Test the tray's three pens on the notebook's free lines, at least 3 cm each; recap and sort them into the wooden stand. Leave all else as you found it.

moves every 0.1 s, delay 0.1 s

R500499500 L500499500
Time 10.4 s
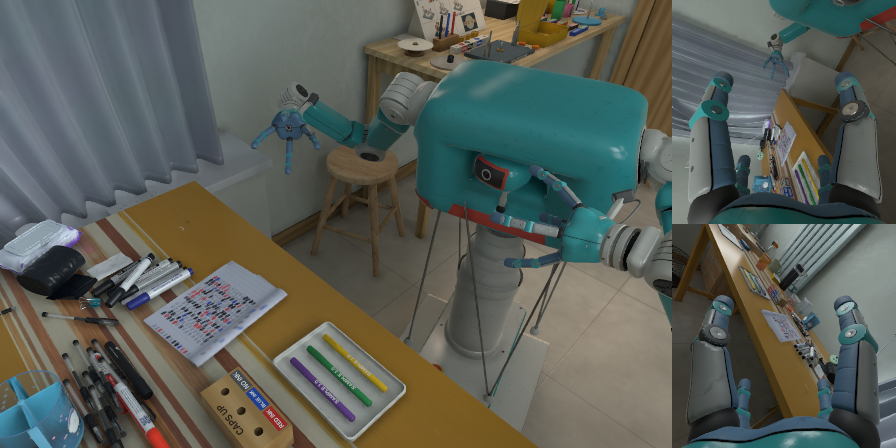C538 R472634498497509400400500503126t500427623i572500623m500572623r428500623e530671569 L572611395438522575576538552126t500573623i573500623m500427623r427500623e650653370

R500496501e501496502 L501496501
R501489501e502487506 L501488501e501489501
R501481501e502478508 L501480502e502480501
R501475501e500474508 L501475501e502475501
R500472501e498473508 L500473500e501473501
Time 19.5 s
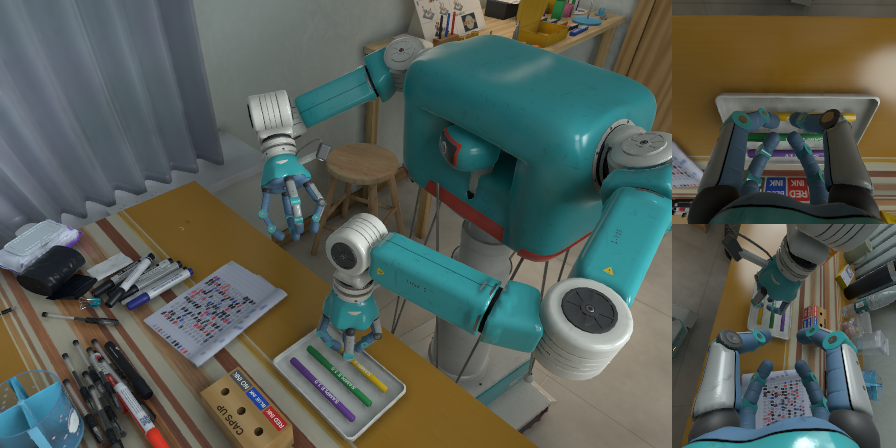C538 R484623405523564426404502472041t500473623i527500623m500527623r473500623e470624508 L505662374497600497600503496019t500517621i515500620m500485620r486500620e570610341

L501506501t500497501
L501502500t500496501i497500501m500503501r504500501
L501500500500500500500t500496500i496500500m500504500r504500500
Lt500495500i496500500m500504500r505500500
Lt500499500i495500500m500505500r501500500
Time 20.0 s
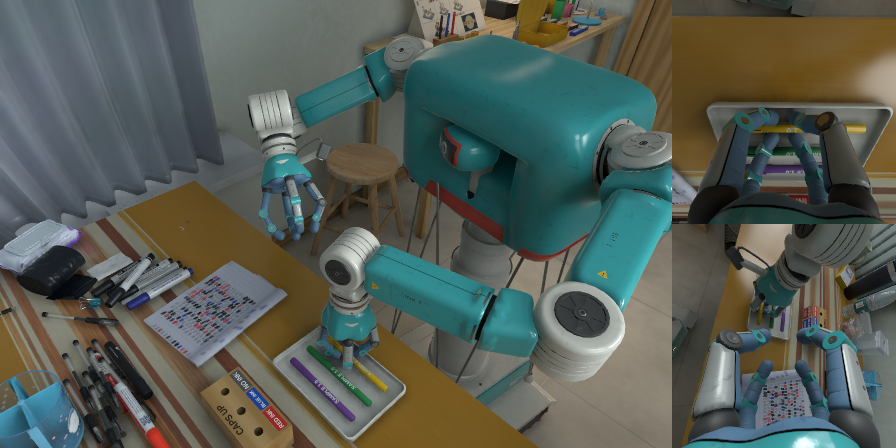C538 R484622406523564426404502472041t500473623i527500623m500527623r473500623e470624508 L505666374500600500600500496019t500516623i517500623m500483623r484500624e570612342

L500500501t500494497i492500496m500508496r509500496
Lt500481488i474500483m500526483r527500482
L501499501t500471478i463500466m500537466r539500465
L501494501t500470475i461500462m500539462r540500460
L501487501500500501500t500471477i462500464
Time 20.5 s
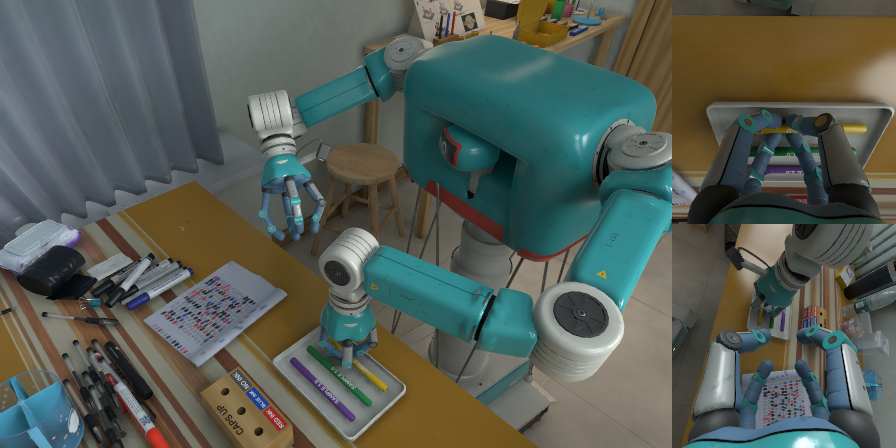C538 R484622405523564426404502472041t500473623i527500623m500527623r473500623e470624508 L505666374500600500600500496011t500512622i512500622m500488622r488500622e570612342

L499476502501501505500t500473478m500537464r538500462
L497468505502502510500t500474479
L492466511504503521500
L488467518506504532500
R501499501 L485469521508506539500
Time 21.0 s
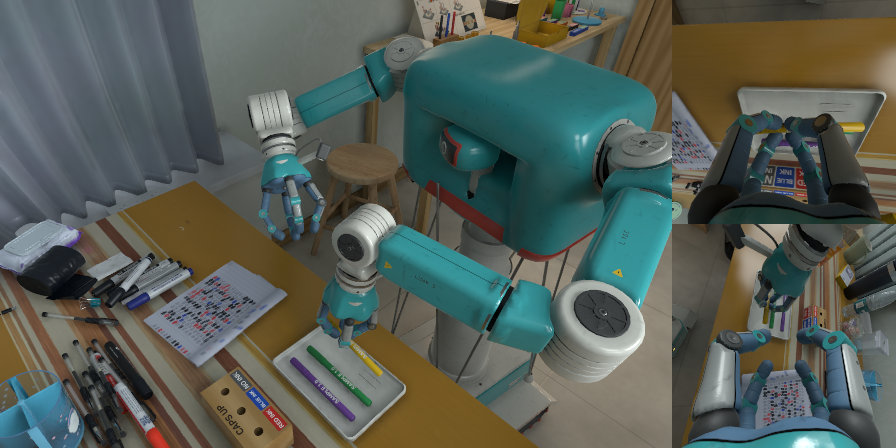C538 R484622405523564426404502472041t500473623i527500623m500527623r473500623e470624508 L502654377483598504598518494008t500510620i512500621m500489621r489500622e574609339

R501499502501499501500 L483470523509506542500e533520488
R501500503 L484472523509506538500
R502500503 L487475522507505531500
L491482516504503520500t500475480
R501500502 L495488510502502511500
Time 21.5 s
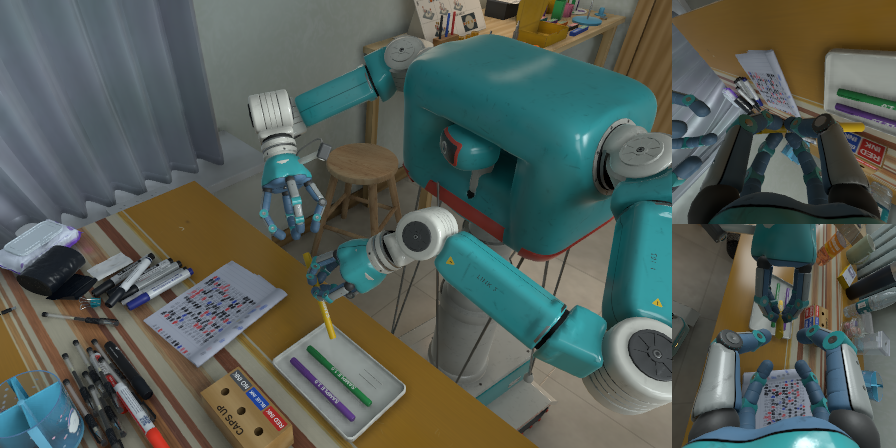C538 R485623406523565427404501471041t500473623i527500623m500527623r473500623e470624508 L492638389426563521564577493008t500510620i512500621m500489621r489500622e587619334

L498494505
hold
L500498501500500501500
hold
hold
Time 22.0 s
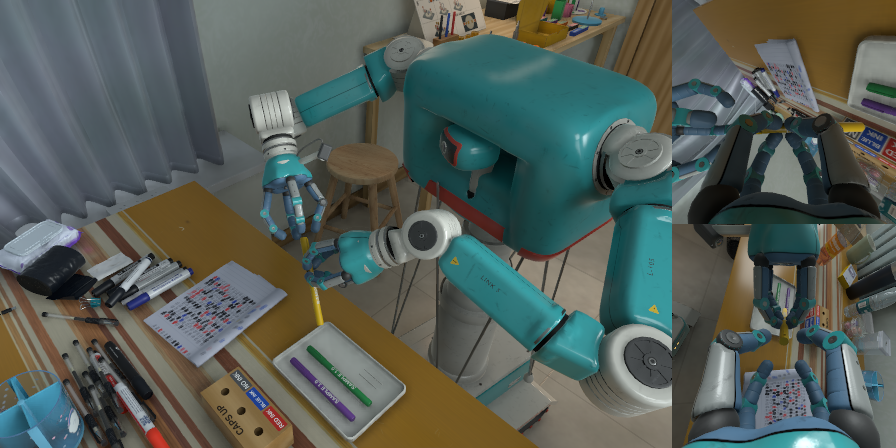C538 R485623407523565427404501471041t500473623i527500623m500527623r473500623e470624509 L490635392420555524555583493008t500510620i512500621m500489621r489500622e588622335

hold
R502500498t500501500i498500500m500498500r502500500
R504501495501501501500t500510497i485500495m500485495r515500495
R506504492501502502500t500503500i496500500m500496500r504500500
R507506490501502502500t500506498i491500497m500491497r509500497
R506507489t500514494i480500490m500480490r520500490
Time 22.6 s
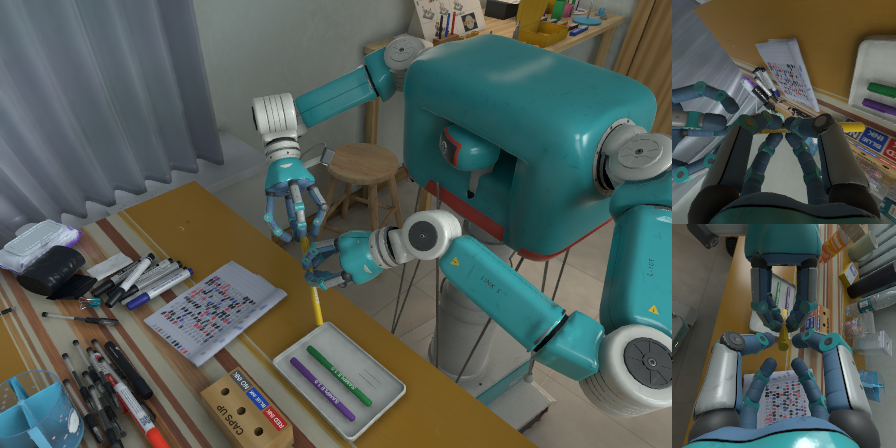C538 R486625405521566428404500472027t500478622i519500621m500519621r481500621e470624507 L490635392420555524555583493008t500510620i512500621m500489621r489500622e588622335

R505507489t500505501i496500501m500496501r504500501
R503506492t500506502i495500503m500495503r505500503
R503504496t500499503i504500503m500505504r496500503 L500498501500500500500t500475481r538500461
R502502498t500513493i481500489m500481489r519500489
Rt500524482i466500471m500467471r533500471 L501498501
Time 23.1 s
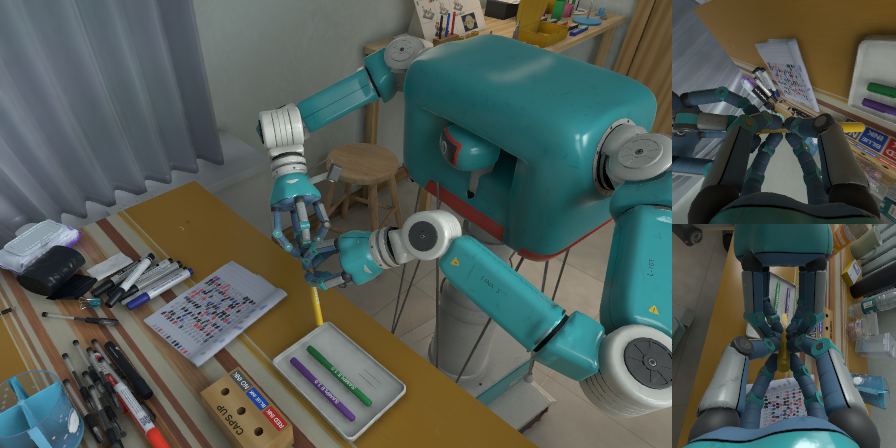C538 R488628400520566428404500473013t500486622i513500622m500512622r487500622e472625503 L490635392420555524555583493008t500510620i512500621m500489621r489500622e588622335

Rt500526478i463500464m500464464r536500465
Rt500520485i469500473m500470474r530500474
R500498501t500523482i466500469m500468470r532500470
Rt500524481i465500467m500467469r534500468
hold
L501499500
hold
R500497502 L501500499t500476482i463499464m499537463r538499461
R500496504 L502501497
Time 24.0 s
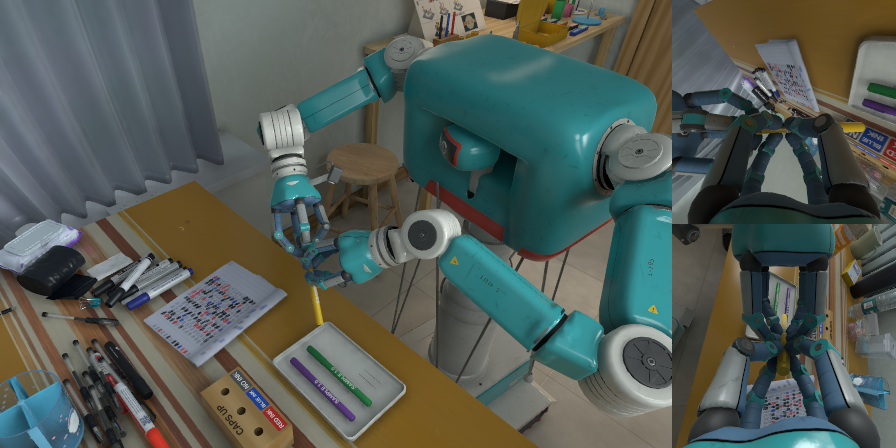C538 R488629399520566428404500473005t500490620i510500620m500508619r491500619e472626502 L490635392420555524555583493008t500510620i512500621m500489621r489500622e588622335

R499493506 L502504494
R498490509 L503508490
R497488512 L504509489i463499464m499537463r539499460
R494491512500502498500i465500465m500467468 L503508491497501500500
R486494512500506494500 L501508493492503500500
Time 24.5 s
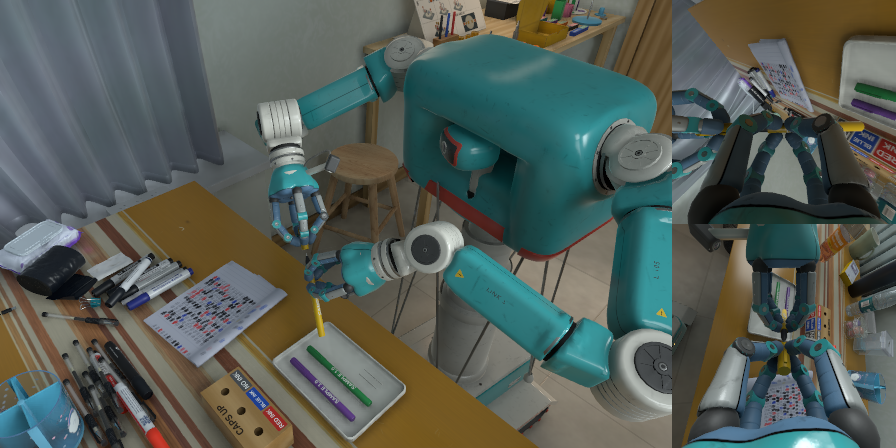C538 R487625403520566428404500474005t500490620i510500620m500508620r491500620e471624505 L491639388420555523555583493008t500510620i512500621m500489621r489500622e591623334

R474502509501511487500 L498506497484507501500
R460511506502518479500 L494503502475511501500
R450518504502523473500 L490501506468513501500
R445523503502526470500 L487500509463515501500
R446525500502527469500 L483501513460517501500
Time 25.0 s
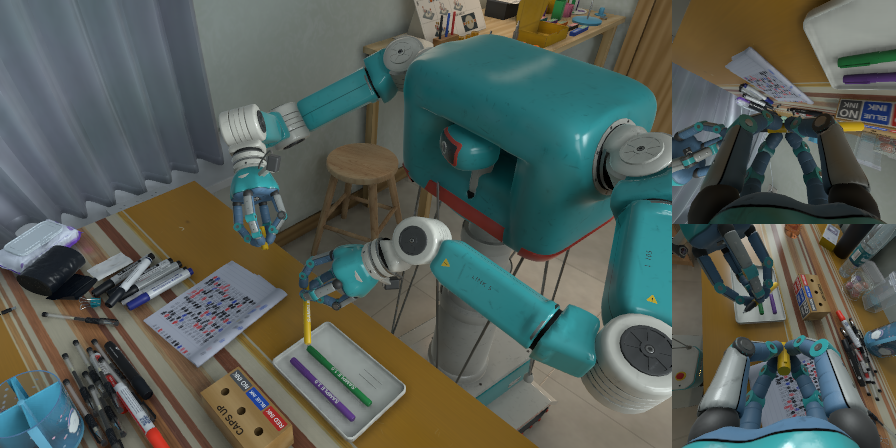C538 R470629407520562424404529499005t500490620i510500620m500508620r491500620e472628511 L489642388422561514550574456008t500510620i512500621m500489621r489500622e586616334

R449527496502526470500 L477503517458518501500
R454529492503526471500 L470506522456518501500
R460530489503526471500 L463508527454519502500
R463531487502525472500 L460509529453520502500e451478544
R465531486502524474500 L460510529454519501500
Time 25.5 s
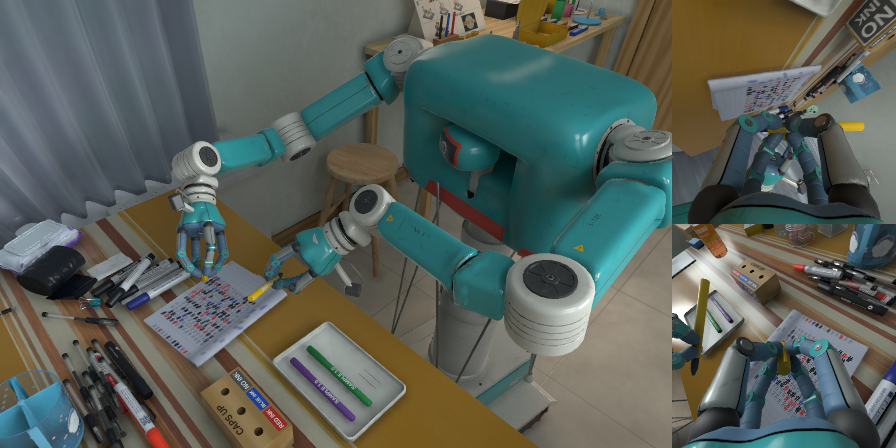C538 R440647403514554417453577543005t500490620i510500620m500508620r491500620e475633505 L472646399420559488519506402008t500510620i512500621m500489621r489500622e563605347

R470528488502520478500 L465511525460517501500t500476483i463499464m499537463r538499460
R478525491502516483500 L473512519470513501500
R487520494501511489500 L484511512481508501500i463499463m499537462r539499459
R494515498501505495500 L493511507491504501500i463499463m499537462r539499459
R498510500 L498509502i463499464m499537463r539499459
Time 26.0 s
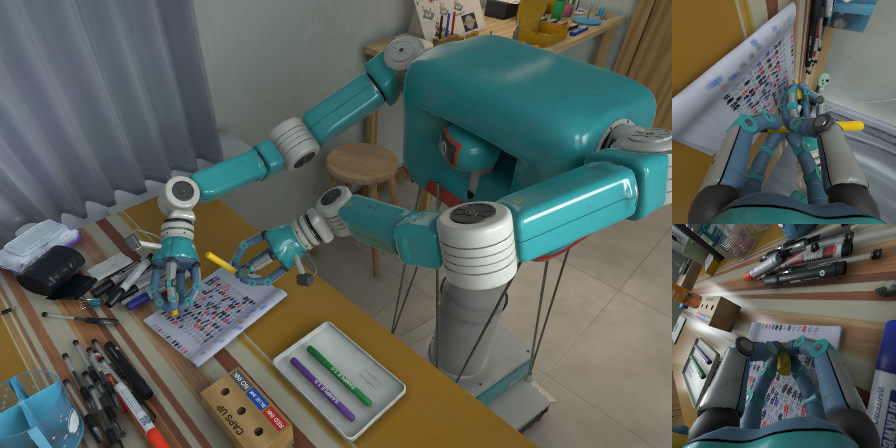C538 R427661398507553415495585553005t500490620i510500620m500508620r491500620e477630492 L457652409415547477496450413008t500510621i512500621m500489621r489500622e546600369

R500506500 L501506500500500500500
R500507501 L501504500i463499463m499537462r539499459
R500507501500500500500t500524481m500468470r533499467 Li463499463m499537462r539499459
Lt500477483i463499463m499537462r539499459
R501506501t500526480m501470472r533499468 Li463499463m499537462r539499459
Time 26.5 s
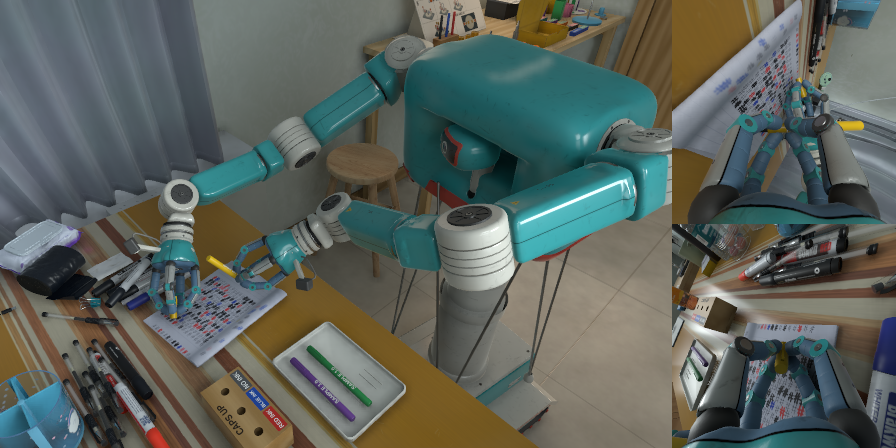C538 R427662397506553416495585553005t500488621i509500620m500507619r492500619e478629490 L457655409415547477495449414008t500510621i512500621m500489621r489500622e546602370

Li463499464m499537463r539499459
Rt500527478i466499466m501472474r533499468 Li463499464m499537463r539499459
Ri466499466r533499468 Li463499464m499537463r539499459
Rt500528477i466498466r533498468 L499499499i463499464m499537463r539499459
Ri466498466r533498468 Li463499464m499537463r539499459
Ri466498466r533498468 Li463499464m499537463r539499459
